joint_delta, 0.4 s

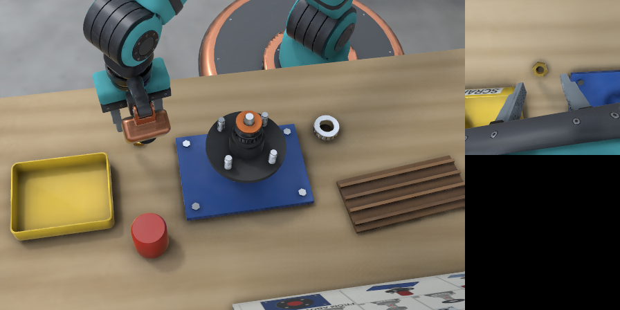R joints 47 1 108 0 71 -60, 467 -433 72, 0 0 -100, -23 97 0, 56. Base. Camera 1027 -364 909, -49 9 -87, 10 99 4

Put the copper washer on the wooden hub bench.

R447466422500613789500 B500500500
